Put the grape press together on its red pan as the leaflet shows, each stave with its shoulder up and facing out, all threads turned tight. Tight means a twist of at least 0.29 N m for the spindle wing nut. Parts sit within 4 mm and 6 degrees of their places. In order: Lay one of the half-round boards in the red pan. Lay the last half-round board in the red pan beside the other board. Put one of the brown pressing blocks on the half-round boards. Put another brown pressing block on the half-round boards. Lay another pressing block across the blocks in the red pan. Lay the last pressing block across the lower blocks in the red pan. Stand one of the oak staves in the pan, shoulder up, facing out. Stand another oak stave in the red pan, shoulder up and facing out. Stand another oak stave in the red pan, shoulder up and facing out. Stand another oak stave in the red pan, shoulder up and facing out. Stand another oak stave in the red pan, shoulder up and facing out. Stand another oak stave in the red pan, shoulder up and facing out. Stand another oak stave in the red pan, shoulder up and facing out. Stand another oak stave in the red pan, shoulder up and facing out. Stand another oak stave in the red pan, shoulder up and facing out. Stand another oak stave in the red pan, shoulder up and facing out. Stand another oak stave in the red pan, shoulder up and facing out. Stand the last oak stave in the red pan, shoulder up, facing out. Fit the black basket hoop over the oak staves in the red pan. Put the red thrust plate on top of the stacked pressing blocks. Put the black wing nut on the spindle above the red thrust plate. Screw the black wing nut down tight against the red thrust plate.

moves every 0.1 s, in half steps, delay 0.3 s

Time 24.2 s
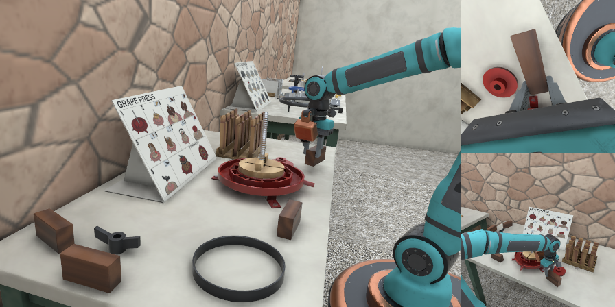C517 R575586539500600500581500441034

R407420353498478501500
R408422352498478501500
R404426352498478501500
R401434353498478501500
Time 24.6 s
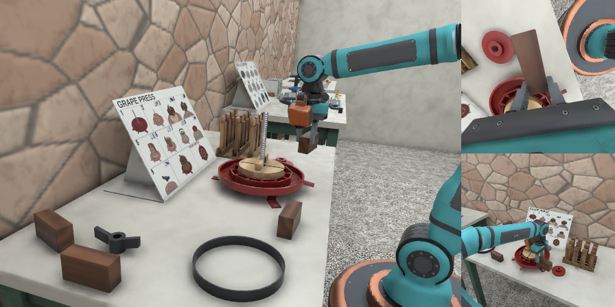C517 R562570521500600501587500450034

R405472377498478501500
R414532417498480501500
R432572464498484501500
R449580501498490501500
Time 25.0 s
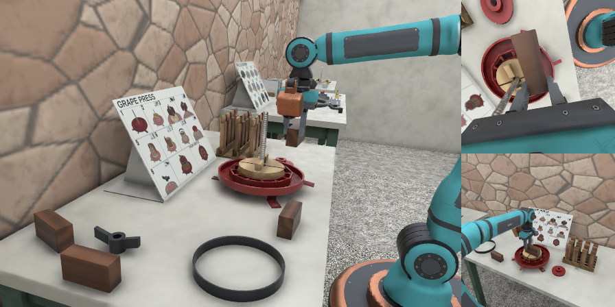C517 R548559498500600501592500460034

R470558517498494501500
R485532518
hold
hold
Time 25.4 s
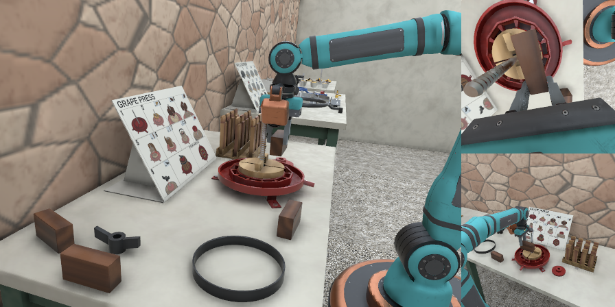C517 R535566489500600500595500469034

hold
hold
R497512503
R494526508
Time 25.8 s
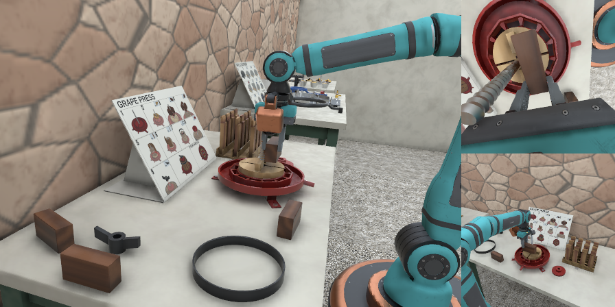C517 R533570491500600500596500470034

R494536508503502501500
R497536505
R501526502
R502514499
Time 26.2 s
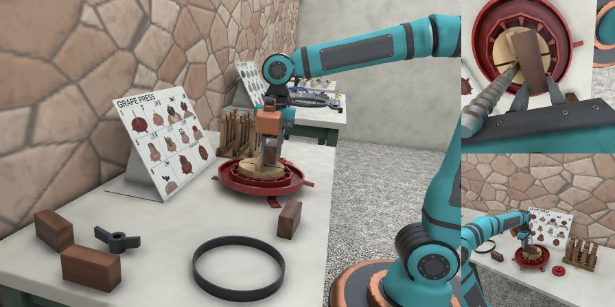C517 R533573491500600500596500470034

R502506499500500500500
hold
hold
R502498499500500500510
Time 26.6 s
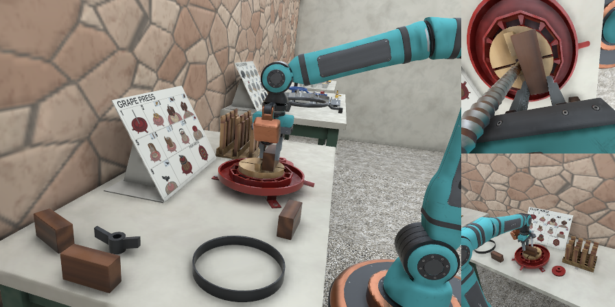C517 R532577492500600501595501470034

R502498499500500500508
hold
hold
R502494499
R503472501
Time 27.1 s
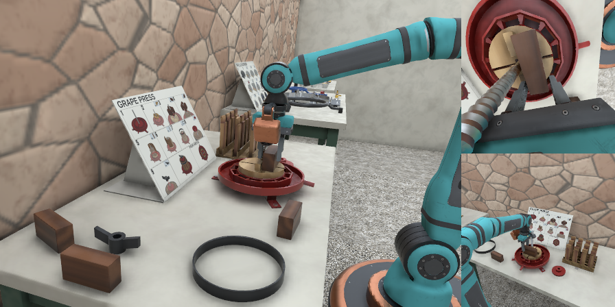C517 R532578492500600500595500470042

R501450496
R492444467
R481456428500502500500
R471484388500504500500
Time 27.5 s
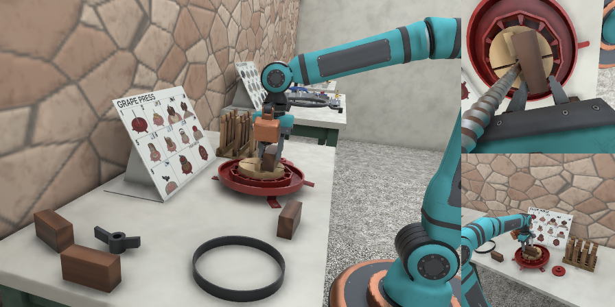C517 R532576492500600500595500470042

R466510360500506500500
R476528342498506501500
R495538333498506501513
R518542331498506501500
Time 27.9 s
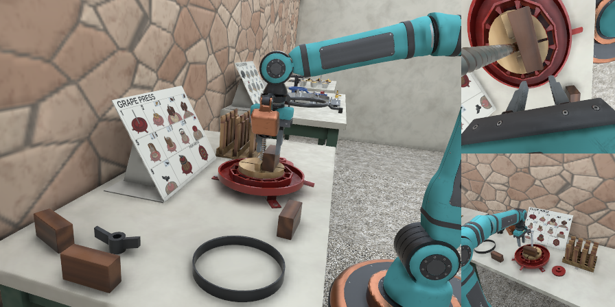C517 R529570481500600501595500469042

R535542335498506501500
R547542342498506501500
R553538356497506499500
R551532380
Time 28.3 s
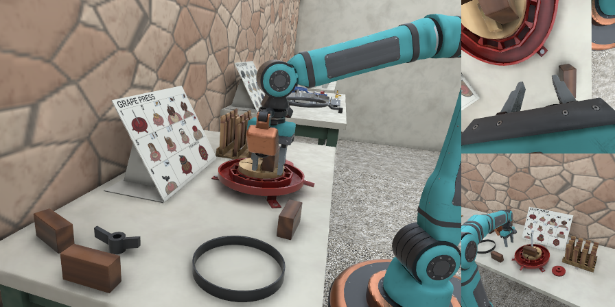C517 R528576456500600501594501465055

R542524409
R529514443
hold
R507502491498502501500
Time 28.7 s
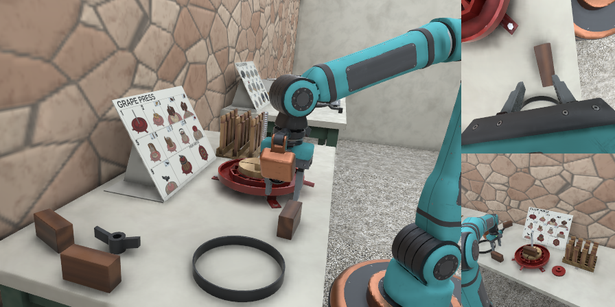C517 R535582434500600501593500463055

hold
R502498499
hold
R502500499
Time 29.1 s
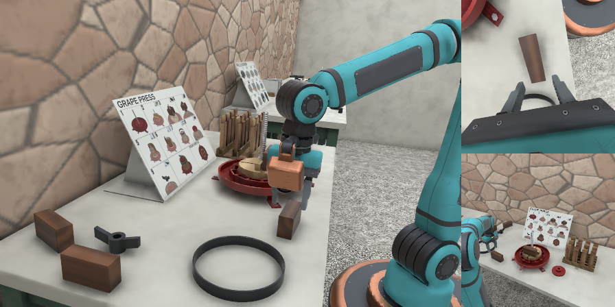C517 R538584429500600501593500462055

R500522500
R498546501
R498560501
R500558500
R503540501
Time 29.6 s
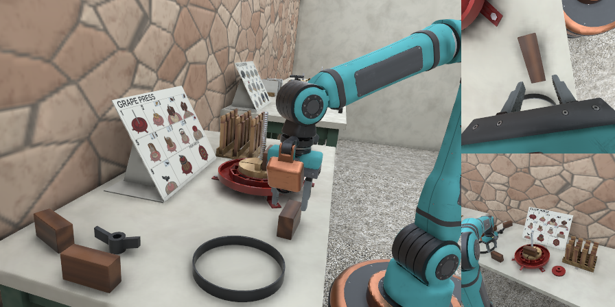C517 R538585429500600500592500462055

R503520501498500501460
R503506501498500501460
R503500501498500501460
R502498499500500500490
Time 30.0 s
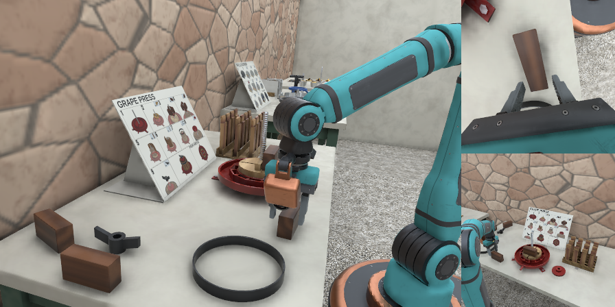C517 R537594428500600500592500462055

R500494500500500500490
R497468503500500500490
R487438510
R455414532500498500500
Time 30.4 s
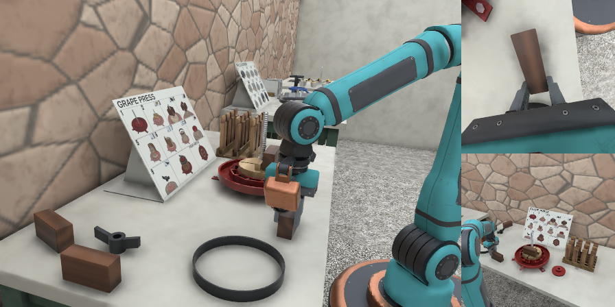C517 R537595429500600500592500462034

R420406552500496500500
R384422576500496500500
R365440593500496500500
R364456612503494501500
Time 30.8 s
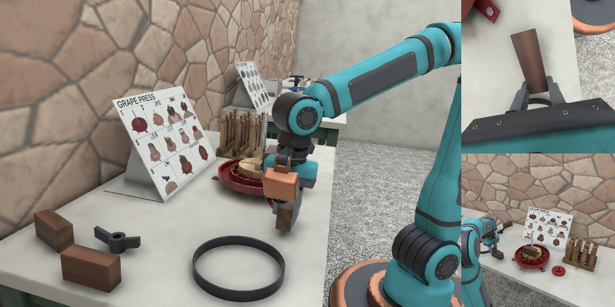C517 R535588430500600500592500462034

R377462630503494501500
R408464651503494501500
R442466666503494501500
R483468676503494501500
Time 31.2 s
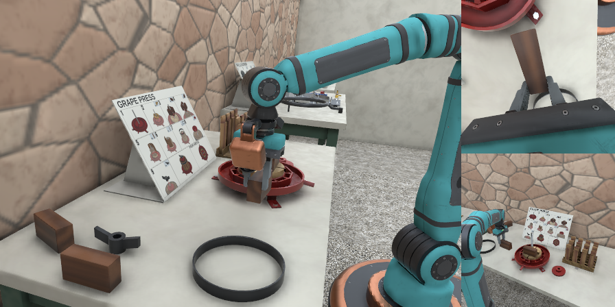C517 R516578442501600499593499464034

R514468679503494501500
R544472671
R560476655502496499500
R568486617502496499500
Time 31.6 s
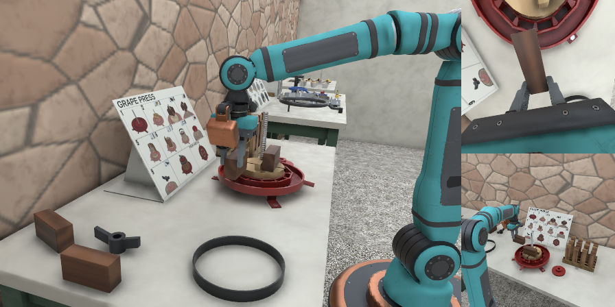C517 R504573466500600499595500467034

R564498576
R548502539
hold
hold
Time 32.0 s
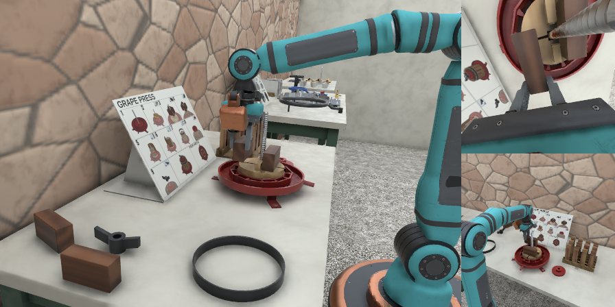C517 R511570491500600499595500470034

hold
hold
R502496499
hold
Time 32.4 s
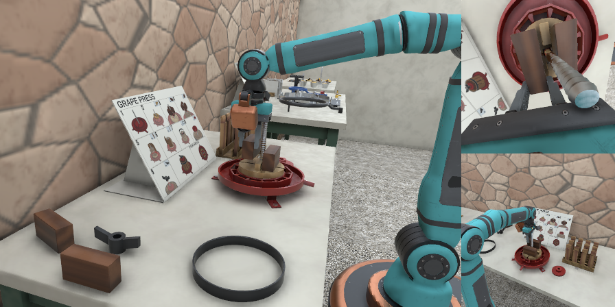C517 R517570496500600500596500471034

R504504501
R509518501
R513530502
R511534501
R506528500
R502520499
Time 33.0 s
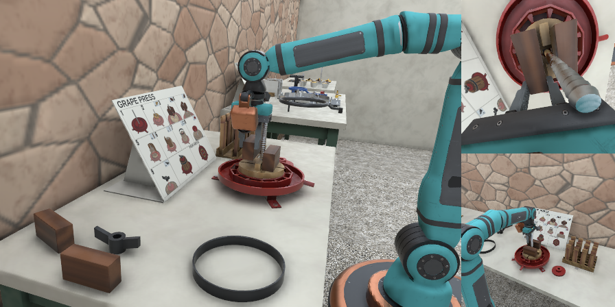C517 R517571496500600500596500471034

R502510499
hold
hold
R502498499498500501500
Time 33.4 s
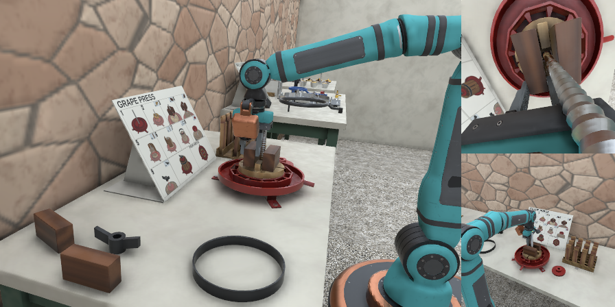C517 R518577496500600500596500471034

hold
hold
hold
R502498499498500501510
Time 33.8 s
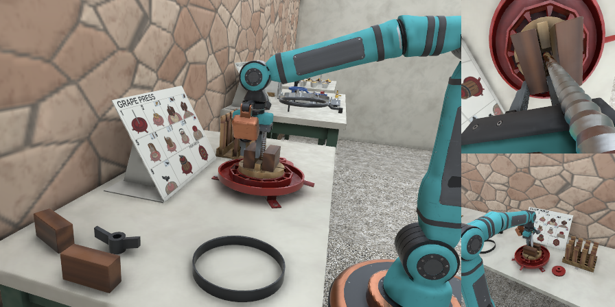C517 R518577496500600500596500471034

R502498499498500501508
hold
hold
R502484499
R502458499
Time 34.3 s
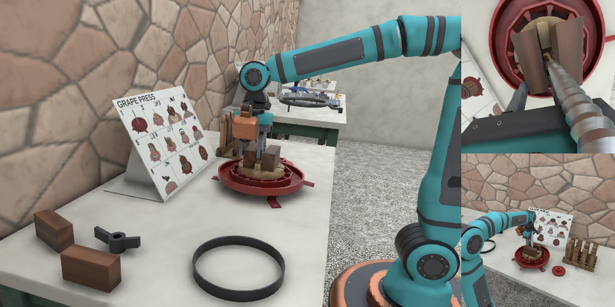C517 R518577496500600499596500471042

R488442487500498500500
R464438465500490500500
R431456438500480500500
R403482412500468500500
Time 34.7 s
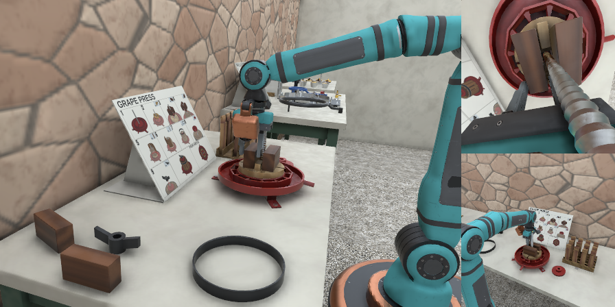C517 R518576496500600499596500471042

R386502396500458500500
R377514388500454502500
R374518384500452502513
R372520381500452502500
